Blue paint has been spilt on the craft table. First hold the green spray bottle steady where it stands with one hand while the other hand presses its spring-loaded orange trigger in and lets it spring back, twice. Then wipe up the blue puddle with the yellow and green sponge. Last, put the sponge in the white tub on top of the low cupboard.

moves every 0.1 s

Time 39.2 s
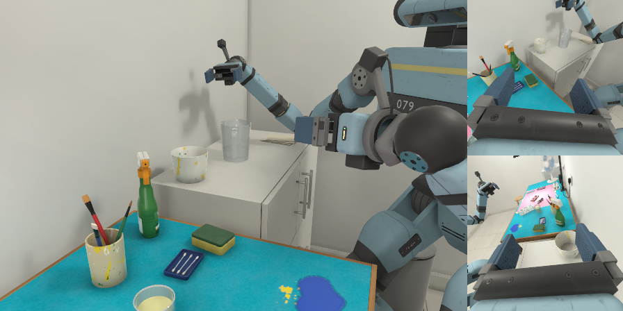C519 R486529554470514406406509532094e574588612 L536534386457517589590514541094e630590325

L500500500500500500460
R499500493500502500500 L493499504499499499460
R499499483500506500500 L483497510498497498460
R497499470500511501500 L471495517496495496460
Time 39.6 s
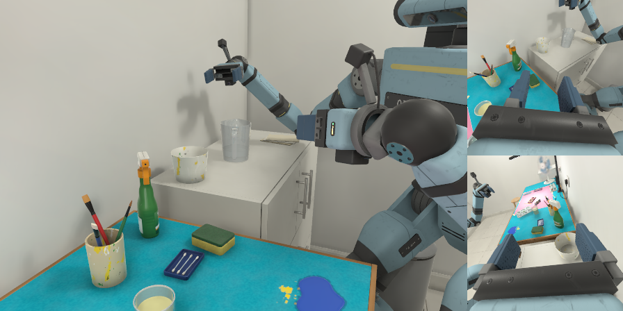C519 R486529549464514408408509538094e575588612 L531533389455520587589513543039e627588326

R496498459501516501500 L461494523495493495460
R496498454501518500500 L456493526494492494471
R496498452501518501500e492479511 L455493526494492494500
R495499451501518501500e483475509 L454493526494492494500
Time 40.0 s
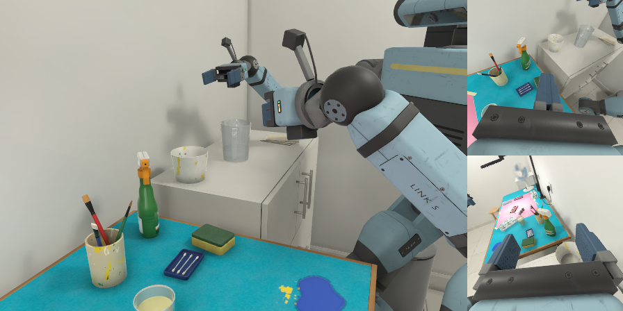C519 R484528528440516421421507561094e573582616 L511530400448531580585509552000e609579329

R494501450501517501500e472479500 L454493527495491493500
R494502451501516501500e463487487 L455493526495491493500
R493502454501516500500e456505470 L457493524495492494500
R492504455502516499500 L458493524495491494500
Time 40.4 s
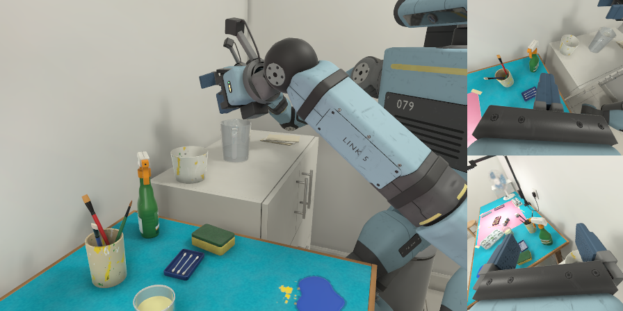C519 R481529507423517439439505579094e558577610 L491527412443543570579505561000e591567338

R490506453502516499500 L456493526495491493500
R490505459502514499500 L462493522496492494500
R494503475501508499500 L477496513498495496500
R498501487501504500500 L489498506499497498500
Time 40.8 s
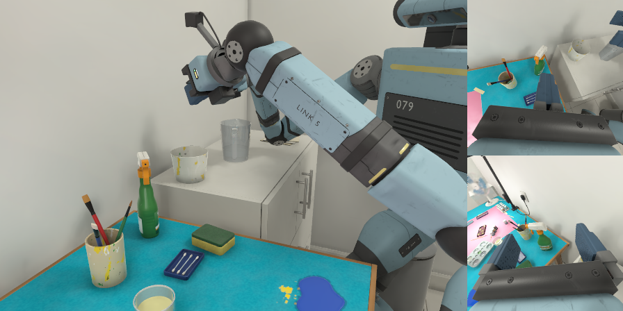C519 R477531492414520453453504588094e541587587 L478525420441551562573502568000e578556349

R499501491501503500500 L493498505499498499500
R497502492500502499500 L492499505499498499500
R497503491500502499500 L491499505499498499500
R498502491500503500500e493496494 L492498505499498499500
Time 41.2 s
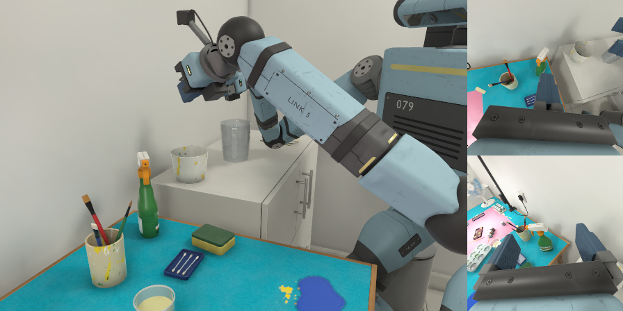C519 R476532488412520457457504590094e539588581 L474524422440553560571502570000e576553352

R498502491501503500500e492490499 L492498505
R499500487e486476507 L492499505500499499500
R501497481e477444523 L492499504499498498500
R498501489501502500500e479420539 L492498504
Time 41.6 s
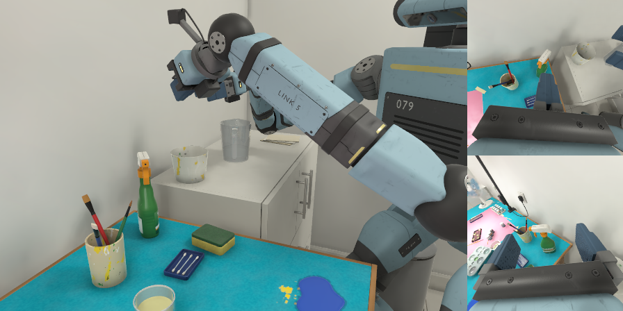C519 R476532481411521460460503591094e532575585 L470523424440555558570501572000e573551355

R496505497501503499500e486418535 L494497504500499499500
R496506497500502498500e489429519 L495500503500499499500
R495505496500503498500e491440511 L495500502
R495504495501503498500e492455502 L496500502499499499500
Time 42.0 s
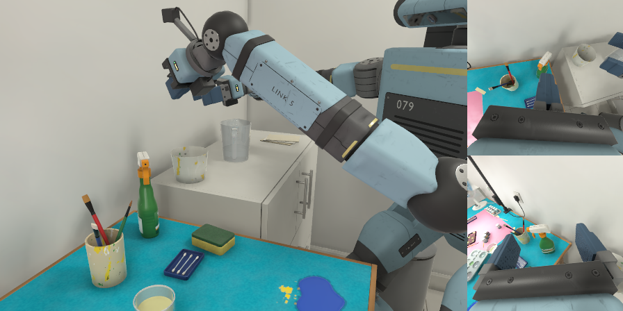C519 R474534480409522465465503594094e526543594 L468523425440556557569500572000e572549357

R496503494501502498500e493468497 L497499503
R496504493501502499500e493477494 L496499503500499500500
R496504492501502499500e493484491 L495499502500499500500
R497503491501502499500e492489488 L496499502499499499500
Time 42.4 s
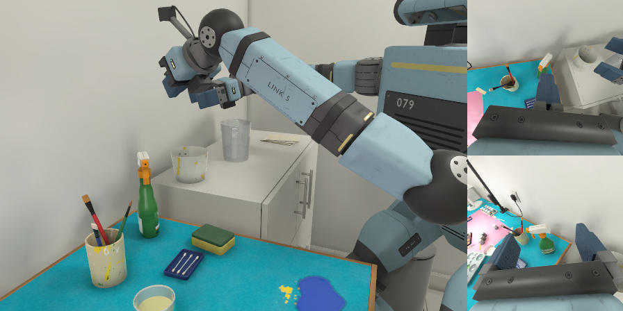C519 R472536477408524468468502595094e523532592 L466522426439556556568500573000e571547359

R497503491500502499500e492494487 L496500502
R496503491500503499500 L496500502500499499500
R493506486501504498500 L497498502
R487514474502506496500
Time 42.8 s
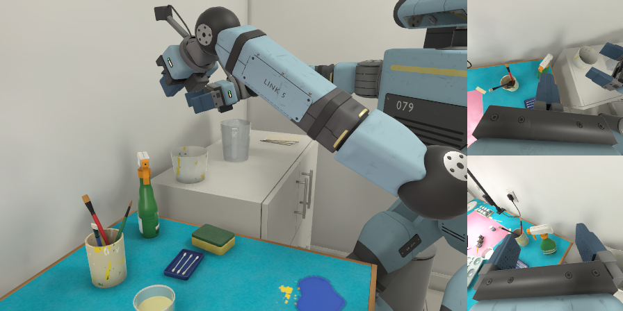C519 R469538471407527474473502596094e518531585 L465522427439557555567500574000e569546361

R483519467503507495500 L499500500
R485517472503506496500e484501462
R490510482501504497500
R496503493 L501499501
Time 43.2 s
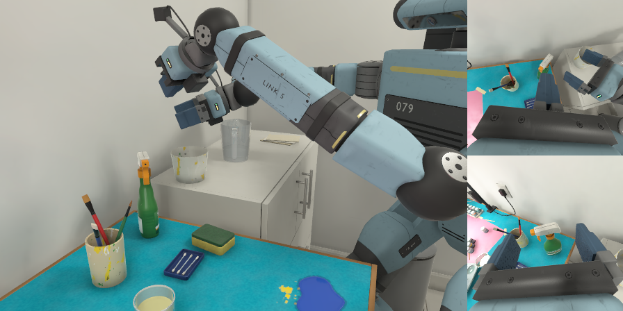C519 R464544460407533482481500598094e512533569 L465522427439557555567500574000e569546361

R500501499500500500500
hold
hold
R500500500e500495501
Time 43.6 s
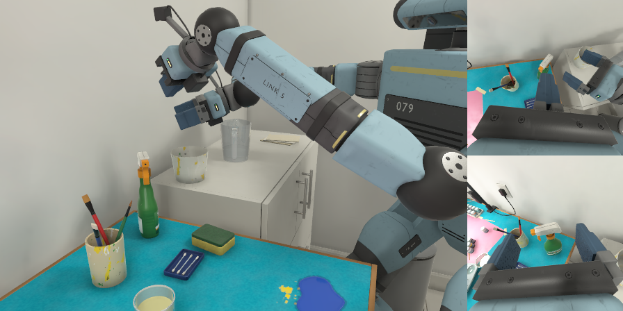C519 R464545460407533482481500598094e511533569 L465522427439557555567500574000e569546361

Re500480500 Le500500500
Re500468498
Re501465498
Re502464497
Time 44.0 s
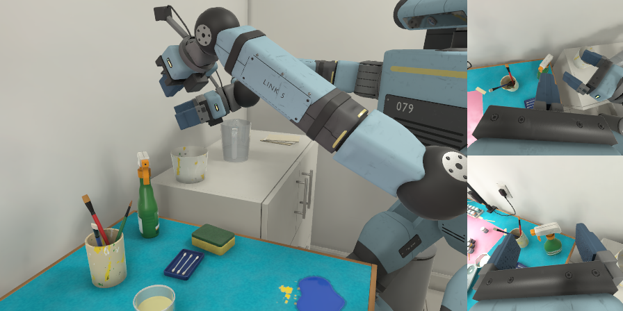C519 R464545460407532482481500598094e511521568 L465522427439557555567500574000e569546361

Re503463495
Re504463494
Re505464493
Re506464491
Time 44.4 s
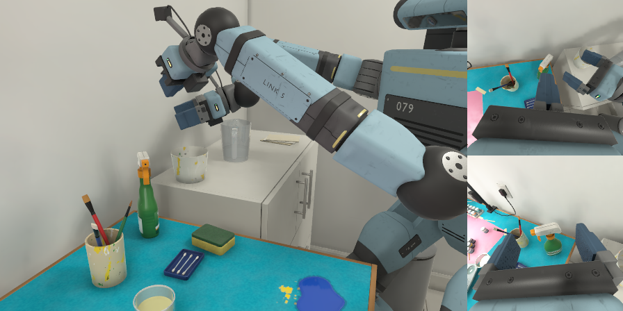C519 R464545460407532482481500598094e513505566 L465522427439557555567500574000e569546361

Re507464488
Re508464486
Re509464484
R501500499e511464482
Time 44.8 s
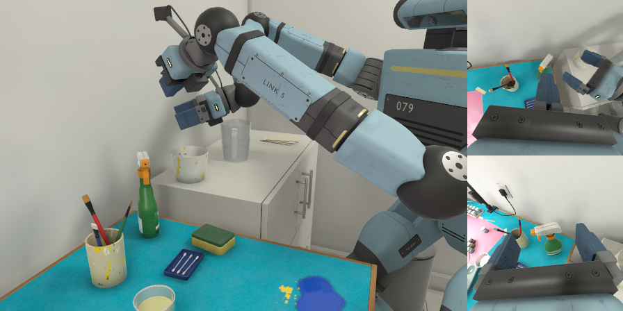C519 R464545460407532482481500598094e517489560 L465522427439557555567500574000e569546361

Re511468482
R500500500
hold
hold
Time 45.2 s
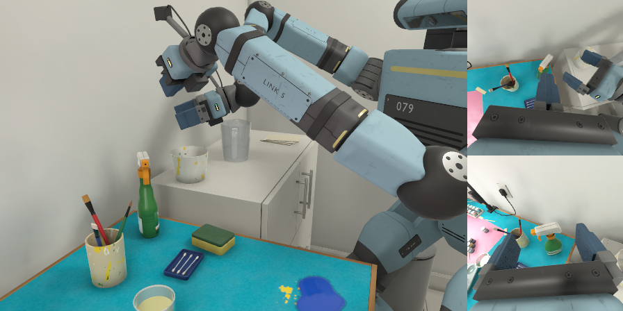C519 R464545460407532482481500598094e520481555 L465522427439557555567500574000e569546361

hold
hold
hold
R500504500e501501499 L500504500e500504500
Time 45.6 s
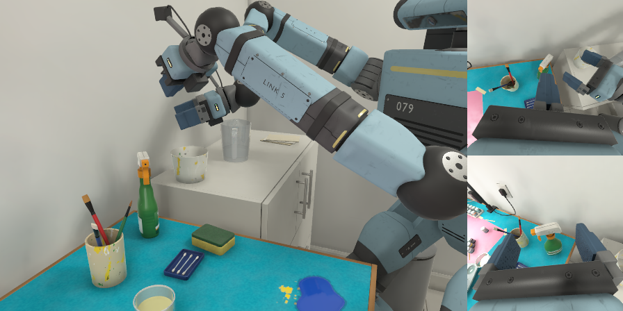C519 R464545460407532482481500598094e519481555 L465522427439557555567500574000e569546361

R500510500e501507499 L500510500e500510500
R500516500e501515500 L500516499e500516500
R500521500e500520500 L500521500e500521500
R500525500e498524499 L500525500e501524500
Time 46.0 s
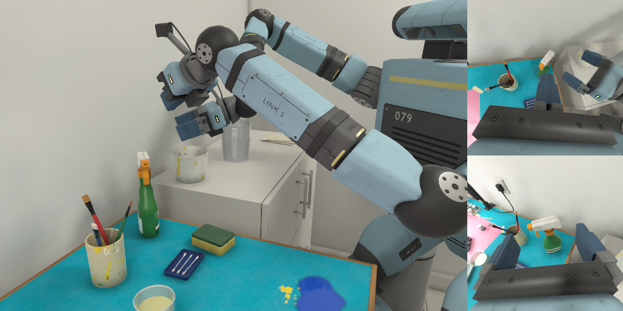C519 R464553460407532482481500598094e520487555 L465531427439557555567500574000e569553361

R500524500e498523499 L500524500e501522500
R499521500e499520500 L500521500e500520500
R500518500e500518500 L500518500e500518500
R500517500e501517500 L500517500e500517500
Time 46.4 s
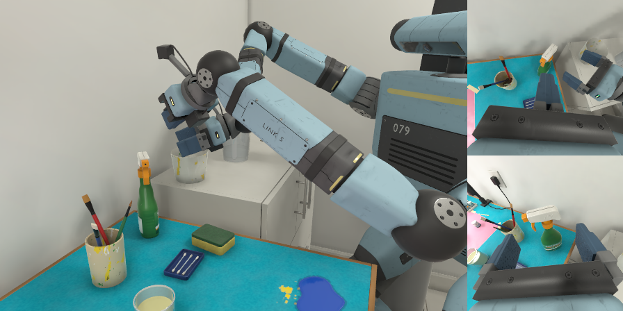C519 R464562460407532482481500598094e519496555 L465540427439557555567500574000e570562361

R500518500e501519500 L500519500e500519500
R500520500e500520501 L500520500e500520500
R500520500e500520500 L500520500e500520500
R500520500e500520500 L500520500e500520500
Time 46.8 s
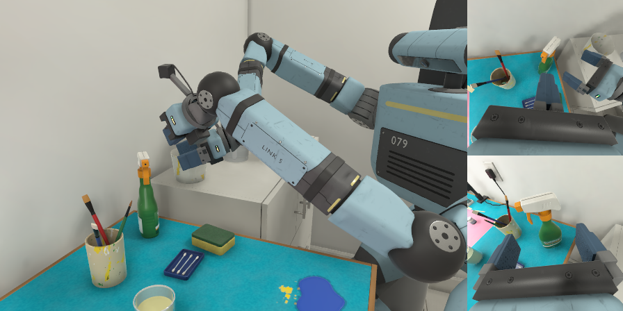C519 R464571460407532482481500598094e519505555 L465549427439557555567500574000e570571361

R500519500e500520500 L500520500e500520500
R500520500e500520500 L500520500e500519500
R500520500e500520500 L500519500e500519500
R500519500e500519500 L500519500e500519501
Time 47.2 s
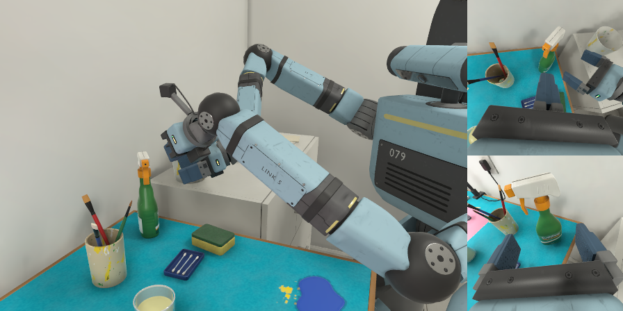C519 R464580460407532482481500598094e519514555 L465558427439557555567500574000e570580361

R500517500e501518500 L500518500e500518501
R500516500e502517501 L500516500e499517500
R500513500e502515501 L500512500e499514501
R500507500e501509501 L500507500e499508501
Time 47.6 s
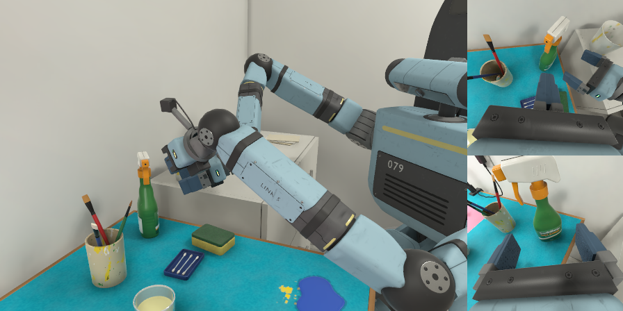C519 R464587460407532482481500598094e520522555 L465564427439557555567500574000e569587361

hold
hold
L500500500
hold
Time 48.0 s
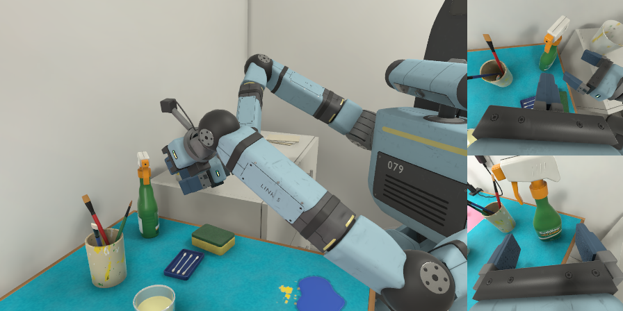C519 R464587460407532482481500598094e520522555 L465564427439557555567500574000e569588361

hold
R494507498e494512501
R486515497e489524501
R476523497500501500500e488524494
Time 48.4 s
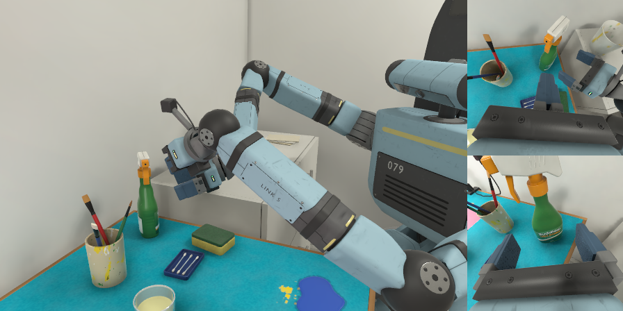C519 R459591459407533482481500598094e517528555 L465564427439557555567500574000e569588361

R471526495500502500500
R474522495
R478518496
R480513497500500500500e493517495
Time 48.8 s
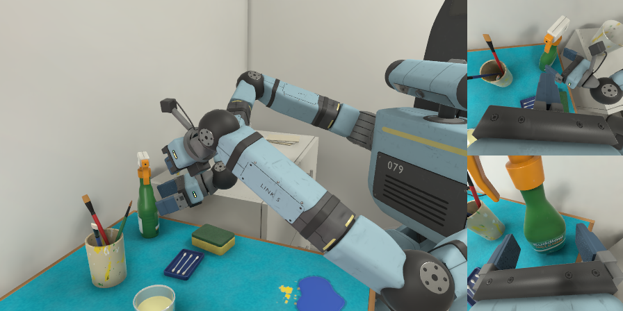C519 R448600457407533484483500599094e513536550 L465564427439557555567500574000e569588361

R482511497e493521499
R482509497e494518498
R482508497
R483507497
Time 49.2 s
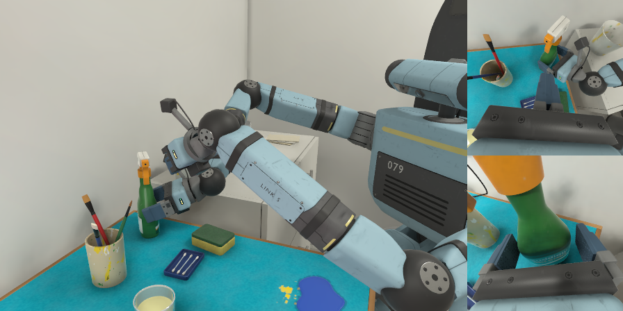C519 R440604456407533484483500599094e510543549 L465564427439557555567500574000e569588361

R486507498
R492503499
hold
hold
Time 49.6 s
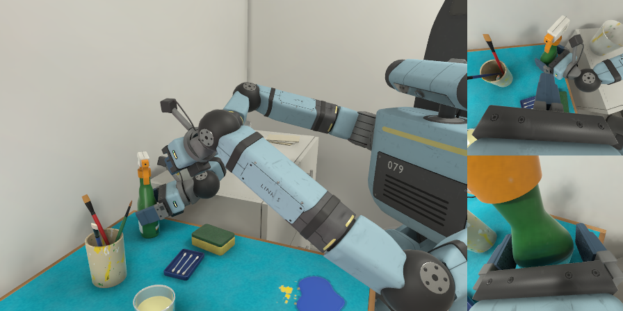C519 R437605455407533484483500599094e510545547 L465564427439557555567500574000e569588361

R500501500500501500460
R500501500500501500460
R500500500500500500460
hold
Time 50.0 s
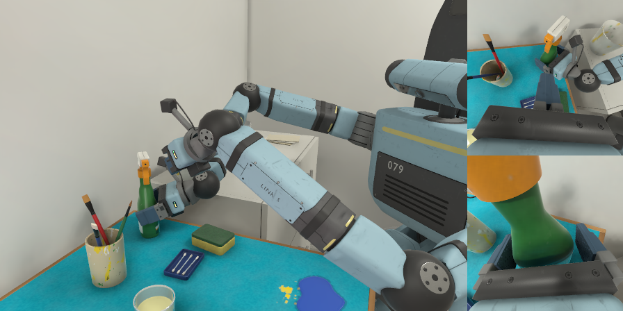C519 R437606455407533484483500599094e510545547 L465564427439557555567500574000e569588361

hold
hold
R500500500500500500490
R500500500500500500490
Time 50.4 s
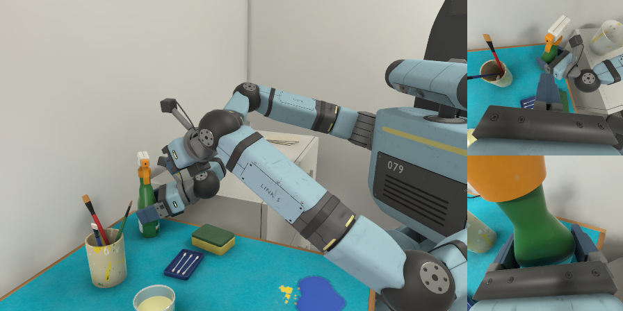C519 R437606455407533484483500599080e510545547 L465564427439557555567500574000e569588361

R500501500500500500490
R500503500
R500505500
R500506500
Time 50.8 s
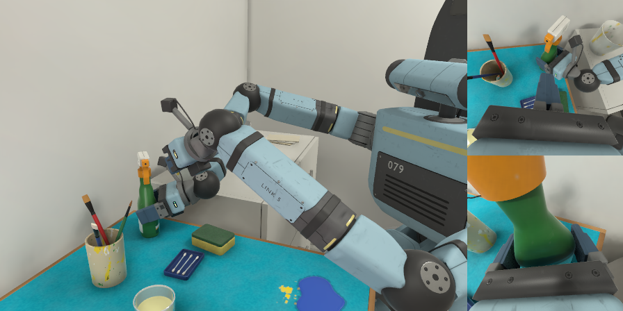C519 R437606455407532484483500599080e509546547 L465564427439557555567500574000e569588361

hold
hold
hold
hold
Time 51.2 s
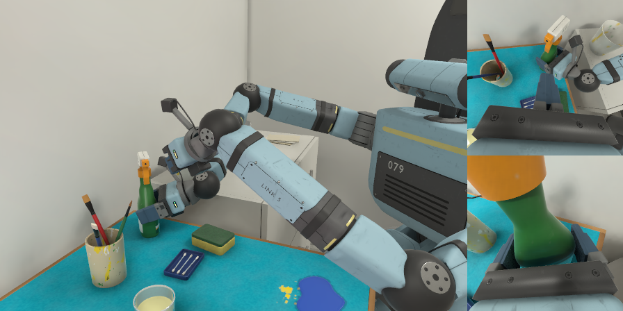C519 R437606455407532484483500599080e509546547 L465564427439557555567500574000e569588361

L493509504500499500500
L487518509
L483524512
L481526513
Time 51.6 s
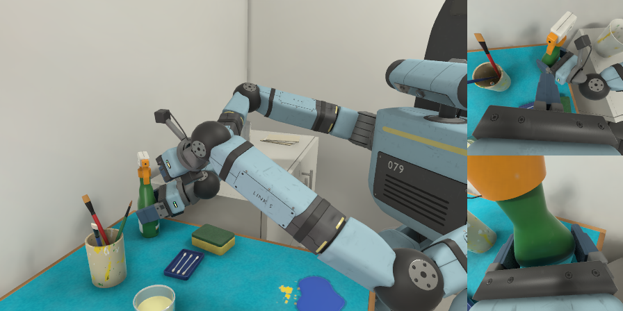C519 R437606455407532484483500599080e509546547 L459572431439557555567500575000e568590365

L480528514500499500500
L480528514
L482524514
L485519515500499500500
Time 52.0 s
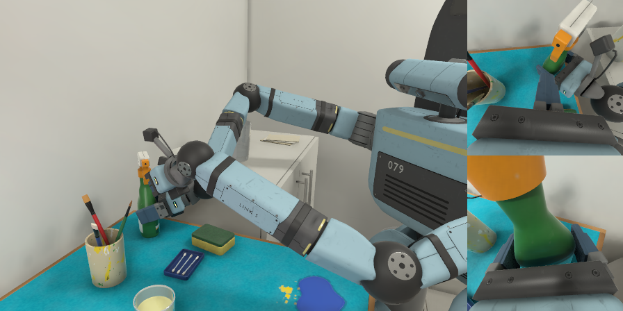C519 R437606455407532484483500599080e509546547 L451583438438557554566500575000e565593374

L488512515
L490506514
L492503514e496493512
L493501515
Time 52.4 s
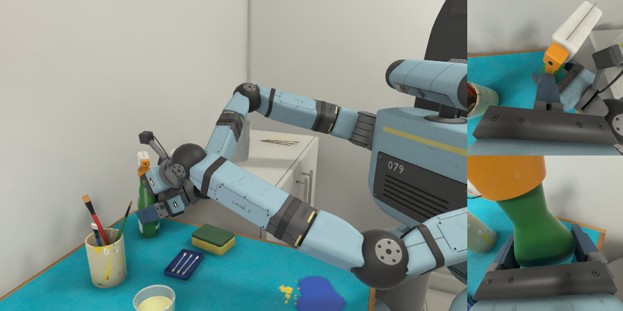C519 R437605455407532484483500599080e509546547 L447585444438557554565500576000e563591381

L493500515
L494501516
L496501511
L498501504
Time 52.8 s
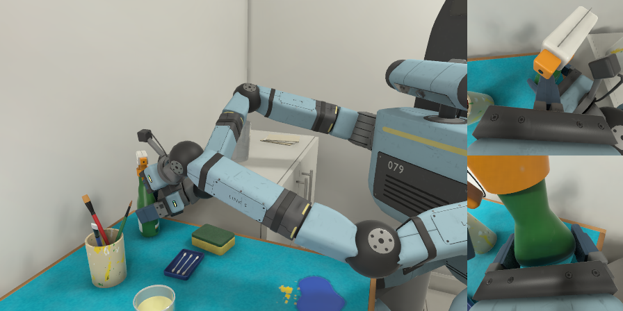C519 R436605456407532484484501599080e509546548 L446585448438558553565500576000e562589386

L502500497
L505500490
L505500487
L504500488
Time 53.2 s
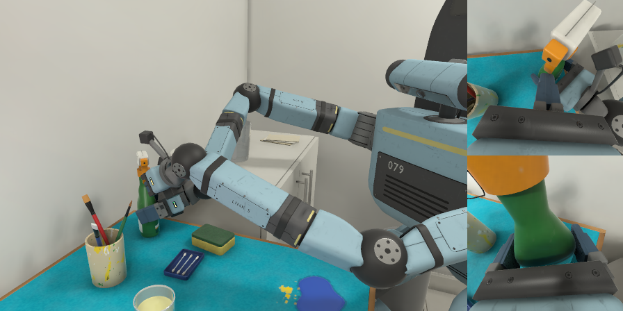C519 R437606455407532485483499599080e509546547 L448585444438557553565500576000e563591382

L502501493
L500501498
L497501506
L494500512
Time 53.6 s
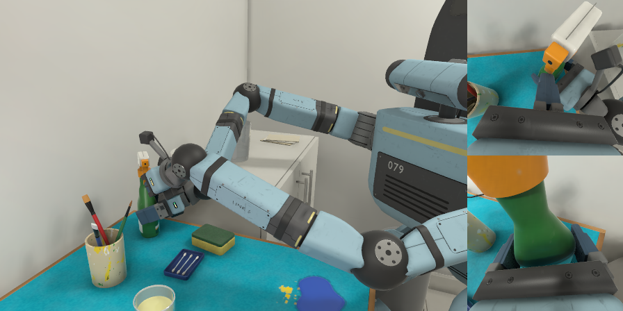C519 R437606455407532484483499599080e509546547 L447585444438557554565500576000e563591381

L493501515
L494501516
L496501511
L499500505
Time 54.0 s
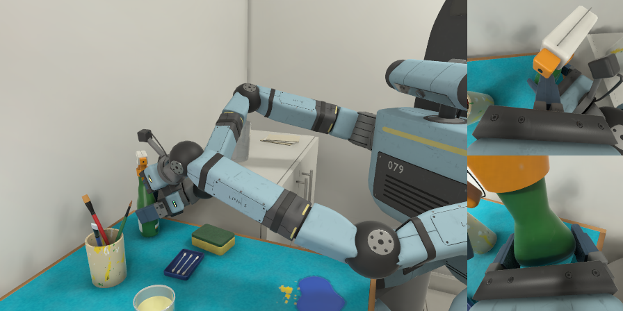C519 R436606456407532484484502599080e509546548 L446585448438558553565500576000e562589386

L503499496e501500492
L506498489e503502484
Re500497494 L509497484
L510498482
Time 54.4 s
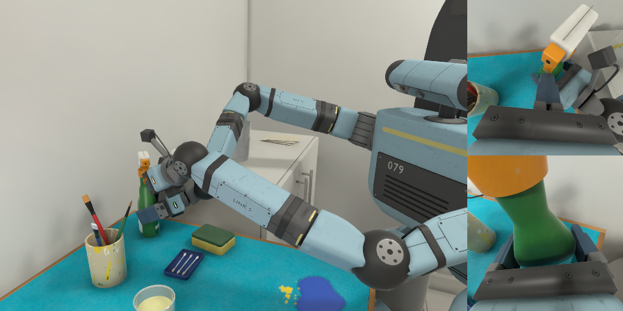C519 R437606455407532484483499599080e510545547 L449584443438557553565500576000e563591380

L508499480
L507499484
L504500491
hold
